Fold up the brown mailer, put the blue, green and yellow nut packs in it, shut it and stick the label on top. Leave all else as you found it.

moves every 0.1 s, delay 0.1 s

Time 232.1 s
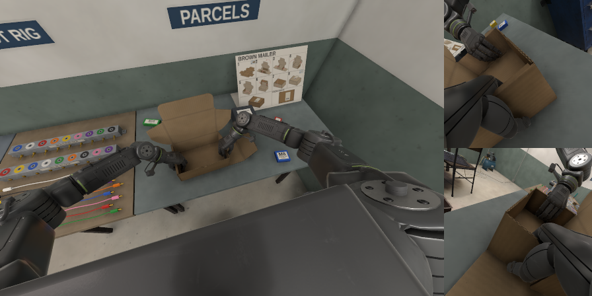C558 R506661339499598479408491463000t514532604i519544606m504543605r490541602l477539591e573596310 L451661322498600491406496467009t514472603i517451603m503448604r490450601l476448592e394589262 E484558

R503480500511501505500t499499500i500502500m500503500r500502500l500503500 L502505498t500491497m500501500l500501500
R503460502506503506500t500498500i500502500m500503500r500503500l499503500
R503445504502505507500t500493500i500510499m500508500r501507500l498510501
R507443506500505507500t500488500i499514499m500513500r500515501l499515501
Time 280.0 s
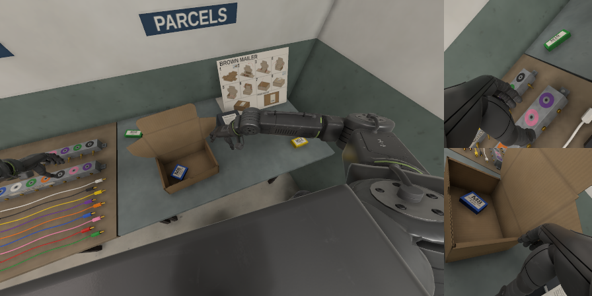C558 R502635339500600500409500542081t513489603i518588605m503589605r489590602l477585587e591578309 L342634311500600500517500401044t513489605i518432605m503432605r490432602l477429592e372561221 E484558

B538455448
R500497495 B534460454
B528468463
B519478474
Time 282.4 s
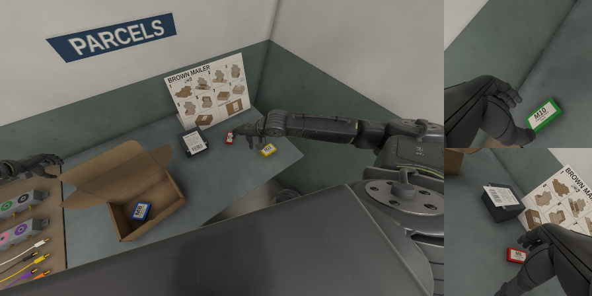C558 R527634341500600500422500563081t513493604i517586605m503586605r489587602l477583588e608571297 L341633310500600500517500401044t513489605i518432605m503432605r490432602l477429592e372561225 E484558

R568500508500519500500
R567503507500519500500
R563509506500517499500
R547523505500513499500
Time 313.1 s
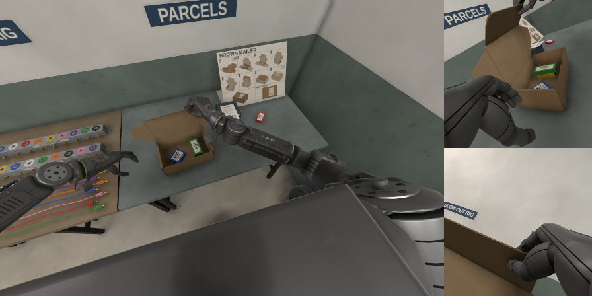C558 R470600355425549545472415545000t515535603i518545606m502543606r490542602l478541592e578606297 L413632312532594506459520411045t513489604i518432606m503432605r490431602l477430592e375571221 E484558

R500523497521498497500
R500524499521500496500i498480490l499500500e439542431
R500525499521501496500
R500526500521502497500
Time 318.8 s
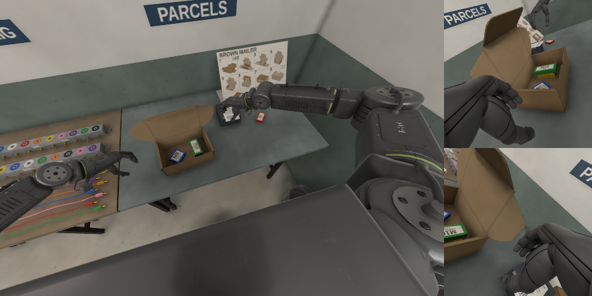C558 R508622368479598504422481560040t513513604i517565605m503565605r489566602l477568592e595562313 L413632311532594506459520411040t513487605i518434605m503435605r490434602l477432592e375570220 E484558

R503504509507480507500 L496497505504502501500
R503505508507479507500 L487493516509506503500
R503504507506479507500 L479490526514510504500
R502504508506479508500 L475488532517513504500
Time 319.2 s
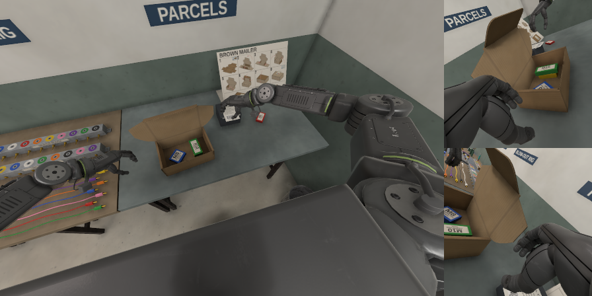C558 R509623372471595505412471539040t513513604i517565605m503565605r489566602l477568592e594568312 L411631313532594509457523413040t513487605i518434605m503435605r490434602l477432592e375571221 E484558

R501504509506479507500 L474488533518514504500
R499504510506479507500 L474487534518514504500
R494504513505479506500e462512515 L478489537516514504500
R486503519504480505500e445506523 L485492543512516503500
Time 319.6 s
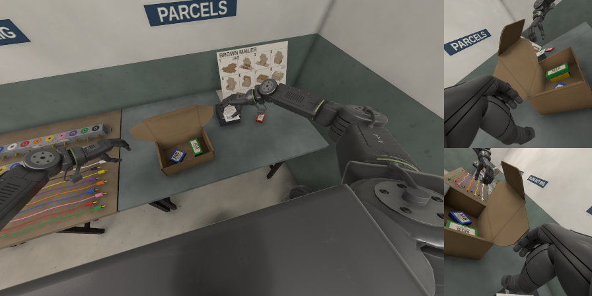C558 R509625375462592502409462514040t513513604i517565605m503565605r489566602l477568592e587577313 L402628325530593523443536427040t513487605i518434605m503435605r490434602l477432592e378579227 E484558

R483501518502483503500 L494496538507514502500
R487499512 L499498525
R494499504
L501497500500501500500
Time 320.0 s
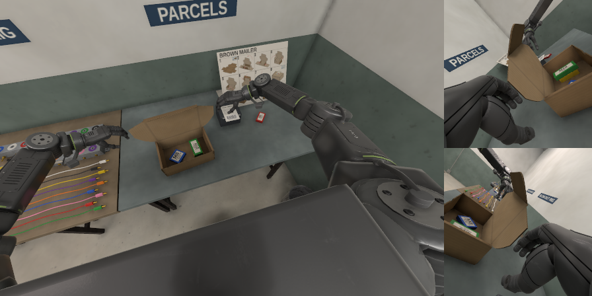C558 R504626380458590496410457494040t513513604i517565605m503565605r489566602l477568592e572578319 L399626337532591527431542441040t513487605i518434605m503435605r490434602l477432592e383585241 E484558

R502498497501500500500 L502497497
hold
hold
hold
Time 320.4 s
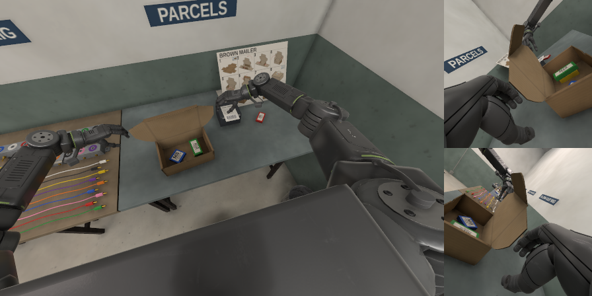C558 R504626381458591497410458493040t513513604i517565605m503565605r489566602l477568592e570578320 L399625338533591527431542442040t513487605i518434605m503435605r490434602l477432592e383585243 E484558

hold
R500499498
hold
R500499498
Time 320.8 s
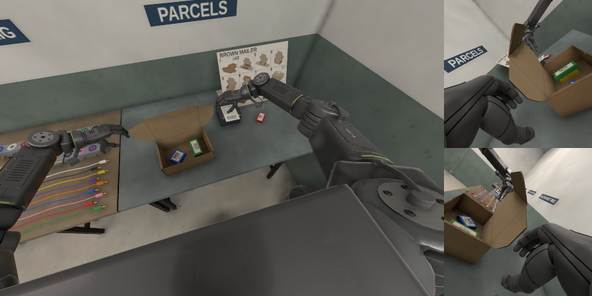C558 R504626381458591497410458493040t513513604i517565605m503565605r489566602l477568592e571578320 L399626338533591527431542441040t513487605i518434605m503435605r490434602l477432592e384585243 E484558

hold
hold
R496499493 L508499498
R493499486 L515499496
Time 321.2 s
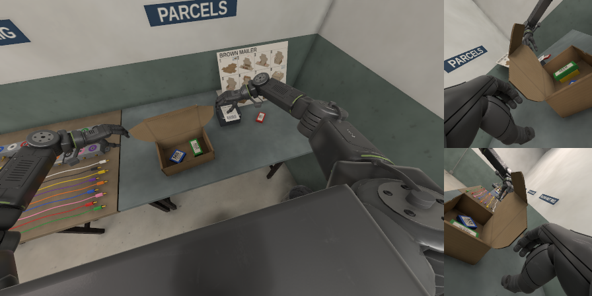C558 R503626380458591497410458494040t513513604i517565605m503565605r489566602l477568592e571578320 L399626338533591527431542441040t513487605i518434605m503435605r490434602l477432592e384585243 E484558

R493499480500499500500 L519500491500501500500
R498499478500498500500 L518499487500502500500e496497490
R501499477500496500500 L516500484500503500500
R502500477500495500500m500501500 L516500483500505500500
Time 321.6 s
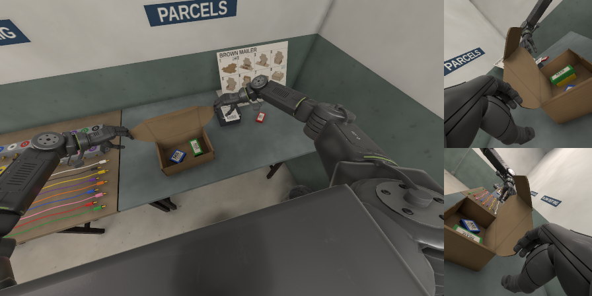C558 R501626375458591497410458492039t513513604i517565605m503564605r489566602l477568592e575579318 L404626335533591527430542442040t513487605i518434605m503435605r490434602l477432592e383585240 E484558

R499500472500494500500m500503501 L520500481500506500500m500499501
R494499469500493500500m500505501 L525499481500507500500
R487498467500494500500m500507501 L530498485500506500500
R482496468m501507501e506499498 L534496490m501496501
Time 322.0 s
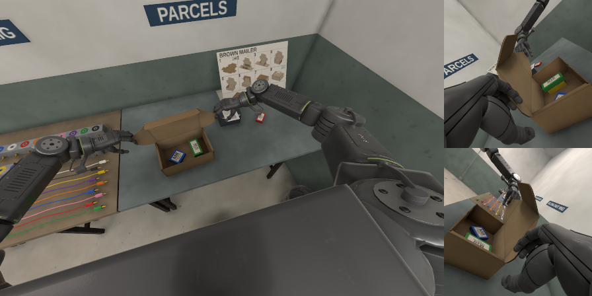C558 R501626366458591494410458487038t513513604i517565605m503562605r489566602l477568592e580580315 L411626329534591525427542447038t513487605i518435605m503437605r490434602l477432592e381584235 E484558

R477494472500499501500e504498499 L537494497500501500500
R475493477500502501500m501507501 L536492502500498500500m501493501
R481493485m502507501 L526494503i498504501m503491501
R490495492m502507501 L515496502501499500500i497506500m504490500
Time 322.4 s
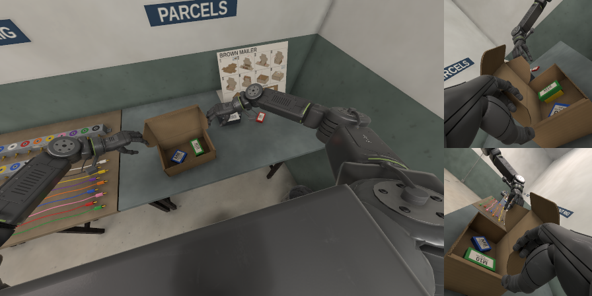C558 R493624358458591494410458486040t513513604i519566605m503565605r489566602l477568592e583579315 L422624329534591524427542446040t513487605i521430605m501439605r489434602l477432592e381584234 E484558

Li496506500m505490500
Li496507500m504490500
Lm504489500
Rm500502500 L502498500500501500500i496507500
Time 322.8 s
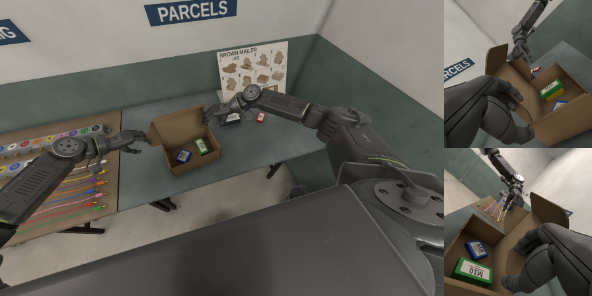C558 R492624356458591494410458487041t513513604i518565605m504568606r489566602l477568592e583579315 L424624329534591525427542446039t513487605i520432606m502438605r489434602l477432592e381584234 E484558

Lm504488501
Rm499501500 Li495507499m505488501
Li495507499m505487501
R501498503497503499500t500495500i500505500m499506499r500505500l500505500 L503497503498497499500t500505500i495502500m506481500r500495500l500495500
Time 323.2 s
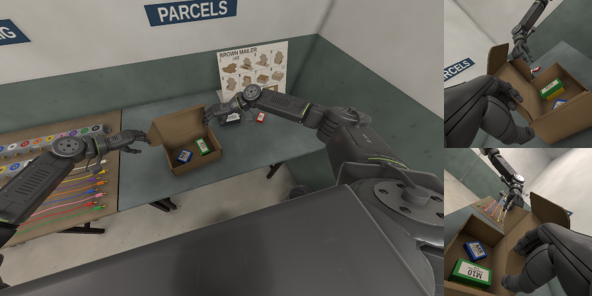C558 R492624356458590494411457487041t513513604i518565605m504568606r489566602l477568592e583579315 L424624329534591525427542446039t513487605i519434605m502437605r489434602l477432592e381584235 E484558

R502496512493508498500 L505495508495491496500i495500500m506480499
R502493519489513497500m500506499 L506492513492486494500i495500500m507480499l500497500
R503491523487516497500t500498500m500504500 L506491516491483493500m508482499
R503491523487517497500r500502499 L505491517490481492500m508485499
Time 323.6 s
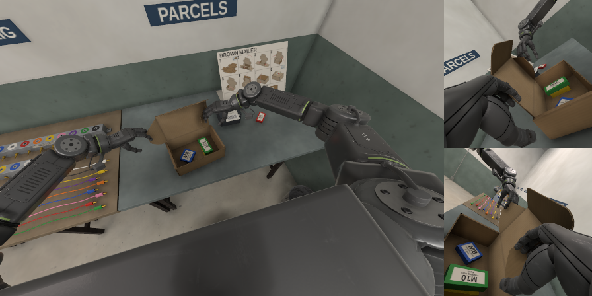C558 R492622361459591490409459499050t513509604i518570605m503572605r489570602l477573592e582578316 L425623332535591523436541436051t512491605i517429606m503428605r489429602l477427592e381584235 E484558

R503491524487517497500m500501500r500502499 L505491517490481492500e498491511
R503492523486517497500 L504491516490481492500m506493499
R503492522486517498500m499500500 L504491515490481492500i497504499m505496499
R502493518486517499500m499500501 L503491514491481492500i498504499m505497500
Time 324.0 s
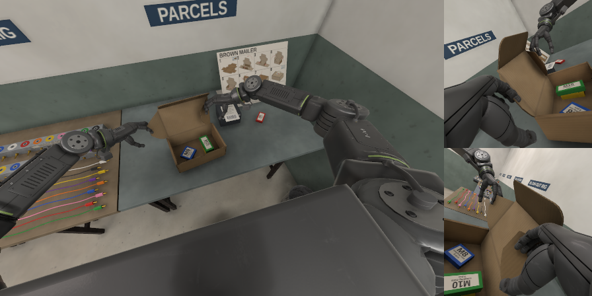C558 R493620369460590483410464523051t513508604i518570605m504573605r489572602l477573592e580575318 L426620337539590520456537418053t513492605i516430606m505422605r489429602l477427592e380581239 E484558

R499494513487517501500m499500501r500499501 L503492512492481490500m504498500
R497495507487517502500 L503493509493481489500m504499500
R496496504487517503500e502495501 L502494507494481487500i498501500m503500500
R496496502487517504500e503494501 L502494506495481487500i498499500m503501500
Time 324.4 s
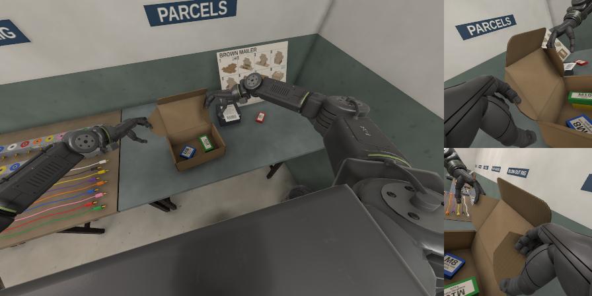C558 R492618373455586478417469546050t513508604i518570605m503570606r489571602l477573592e579574318 L427618341544587520479531407051t513492605i516433605m506423605r489429602l477427592e380579241 E484558

R496497501488517504500 L502495505496481486500i499497500m502502501
R495498496488517505500 L505496503496482486500i499496500m502504501
R493499490488516505500 L511497500497482486500i499495500m502505500
R489499484490513505500 L519498498497485488500i499494500m501506500
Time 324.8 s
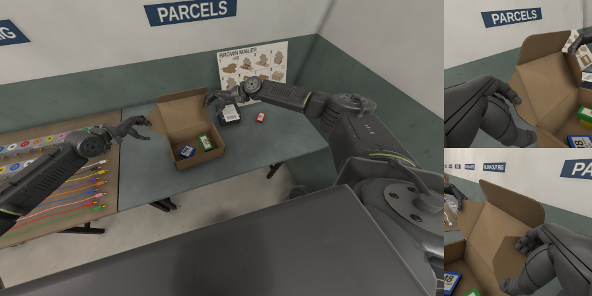C558 R490617373446580475430473566050t513508604i517570605m503571606r489571602l477573592e581572318 L428617343552581525505527404050t513492605i516434605m505424606r489429602l477427592e380580240 E484558

R484499480493509503500 L528499500499490491500i500493500
R485503477496503501500 L530503498498496494500i500492500m501508500
R493510474496498497500 L527510490495501497500i500491500m503510499
R503517473495495495500m501501499 L522517482493505499500i499491499m504512498
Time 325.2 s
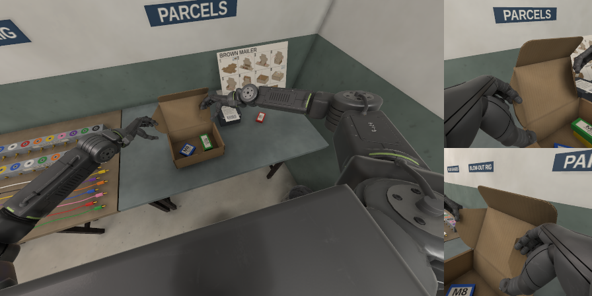C558 R485617367441576475438476575050t513508604i517570605m503571606r489571602l477573592e583569318 L436617344557577530518524405052t513492605i517433606m501421606r489429602l477427592e383587240 E484558

R508522473495493493500 L519522476491507499500i499490499m504515498
R510526475495493493500 L517526476491508499500m505518498
R509529477494493493500m501501500 L516533477489508499500i498489499m505520498
R507526484495494494500e496506500 L513529485491507499500i498492499m503515498
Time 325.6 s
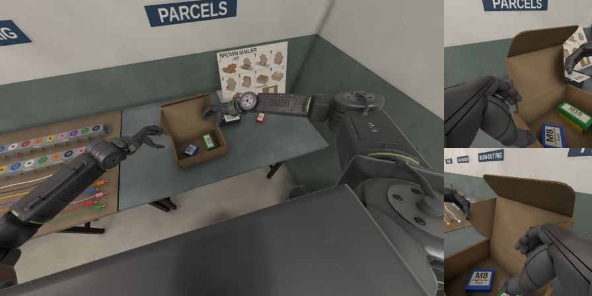C558 R488626357450579465430487571050t513508604i517570605m504571605r489571602l477573592e584570318 L442626336559579518511514402049t513492605i517425605m505435604r489429602l477427592e384588239 E484558

R504516491m500500501 L508518491i499498500m501504500
Li500504501m500495502
Li501506501m499491502
Lm499491501
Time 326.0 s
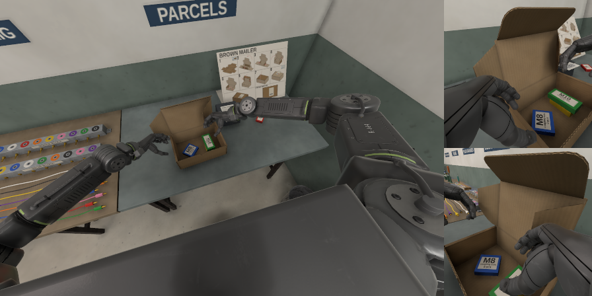C558 R489631354453579461428491569050t513508604i517570605m504571605r489571602l477573592e584571317 L444631333560579512508509401049t513492605i517425605m506437605r489429602l477427592e384588238 E484558

R500499498 Li500503500
Lm498498500
L499498499500501501500t500503500i500498500m498496500r500496500l501499500
L492488496502502503500t500505500i500496500m499495500r500495500l501498500
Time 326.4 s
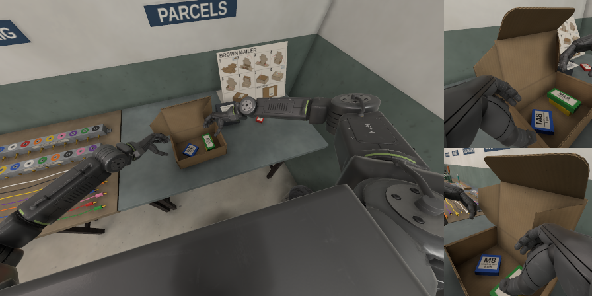C558 R489631354453579461428491569050t513508604i517570605m504571606r489571602l477573592e584571318 L444631333560579512508509401050t513492605i518429605m504430605r489429602l477427592e384588239 E484558

L487477493504503505500i500496500
L493469494507505509500l500497499e488480496
L505467497510508512500m500499500e493486503
L516467501512510515500
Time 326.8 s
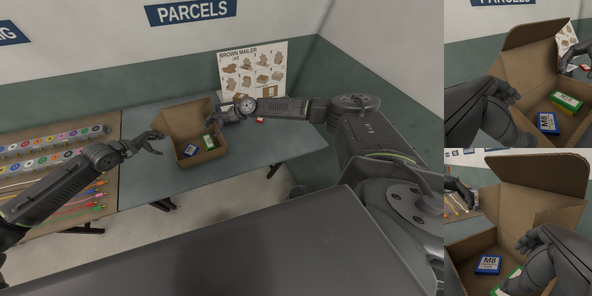C558 R489630354453580461428491569050t513508604i517570605m504571606r489571602l477573592e584571318 L441623331555583514503515401059t512497605i518425606m504425605r489424602l477425592e381584237 E484558

L521468503513510515500
Rm499501499 L528474503513510515500
L535484503512509513500l499497499
L541502503508507509500
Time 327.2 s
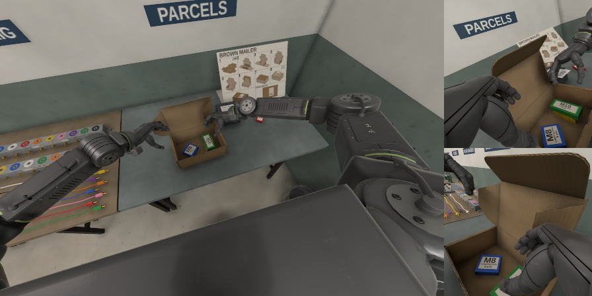C558 R489630354453580461428491568050t513508604i517570605m503571605r489571602l477573592e584570318 L449613333540589522486529406059t512497605i518425606m503425605r489424602l478425592e382583242 E484558

L543518504
L544529503
Rm500501500 L541531503
L530523501
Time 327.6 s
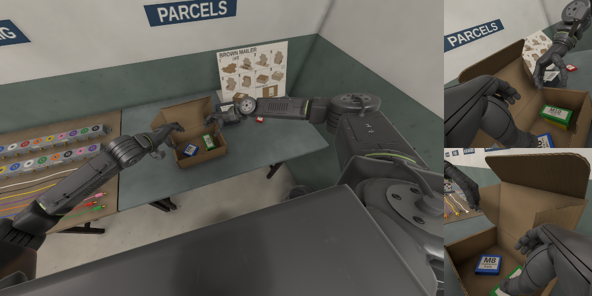C558 R489630354453580461428491568050t513508604i517570605m503571605r489571602l477573592e584570318 L462620334537590523481532407059t512497605i518425606m503425605r489424602l477424591e388591247 E484558

Rm501500501
hold
hold
hold
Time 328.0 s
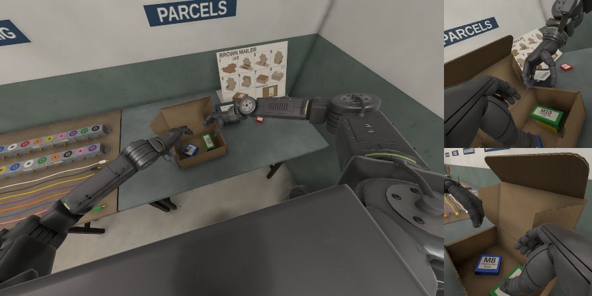C558 R489630354453579461428491569050t513508604i517570605m503570605r489571602l477573592e584570318 L467624335537590523481532407059t512497605i518425606m503425605r489424602l477424591e394597249 E484558

Rm500501500
hold
L500500499e504505498
Le511515493
Le520525488
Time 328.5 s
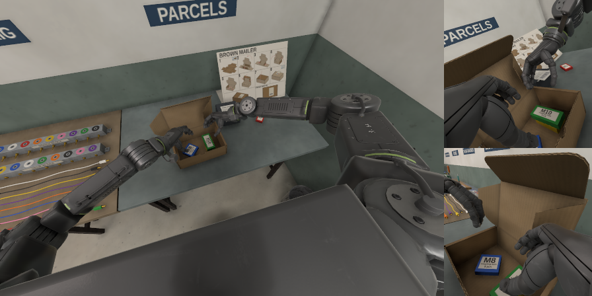C558 R489630354453579461428491569050t513508604i517570605m503570606r489571602l477573592e584570318 L467624335537590523481532407059t512497605i518425606m503425605r489424602l477424591e394598248 E484558

Le527531485
Le532533484
Le530528487
hold
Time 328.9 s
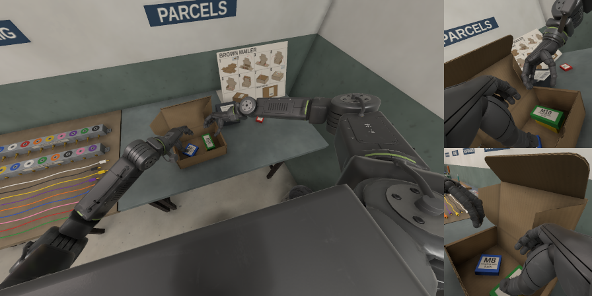C558 R489630354453579461428491569050t513508604i517570605m503571606r489571602l477573592e584570318 L467624335538590523481532407059t512497605i518425606m503425605r489424602l477424591e404609243 E484558

Rm500501499
hold
hold
R504498502505495501500t500504500i500496500m500497500r500496500l500497500 L480500494504506503500t500497500i500503500m500504500r500504500l500504500
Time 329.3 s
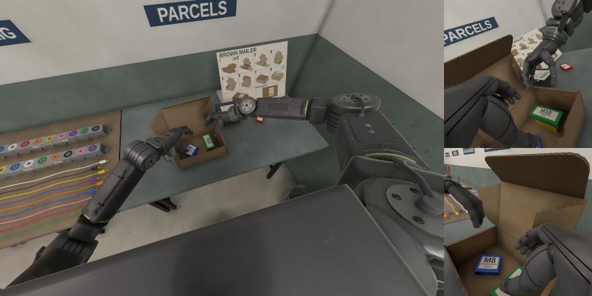C558 R489630354453579461428491568050t513508604i517570605m503570605r489571602l477573592e584570318 L467624335537590523481532407059t512497605i518425606m503425605r489424602l477424591e406611242 E484558

R509496504511491501500t500505500i500498500m500499500r500495500l500495500 L461501489506512506500t500492500i500509500m500505500r500505500l500505500
R513494506516488502500t501514499i500493500m500497500 L446501485508516508500t500491500i500509500m500505500r500505500l500504500
R514493506517487502500t502524495i500488498m500494499 L441501484509517508500t500497500i500504500m500505500r500505500l499500499
R515494506517486502500t502528492i500484497m500491499 L440501483509518508500t500497500i500502500m500505500r500505500l499498499
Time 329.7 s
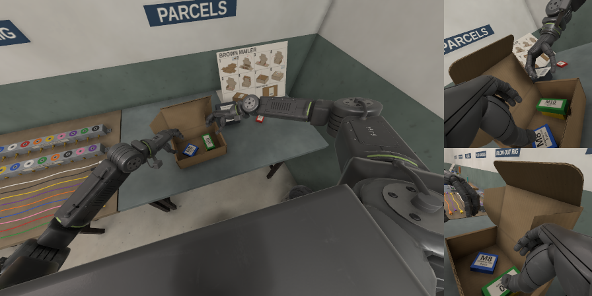C558 R492629356456583467422482559036t513518604i517565605m503567605r489567602l477568592e585572316 L455625332535591525467536413046t513490605i518433606m504430605r489429602l478431593e396604238 E484558

R515494506517486502500t499491501i500503500m500500501 L439502484509518508500i500502500m500501500l499501498e462451481
R515495507518486503500i500509502 L439501485509517508500t501491499i500506499m500501500e474463481
R515495507518486503500m500506502 L441501488509517508500t500499500i500501500l500498498
R516495506518486502500m500504501 L450500499508518506500i500499500m500502500l500499499
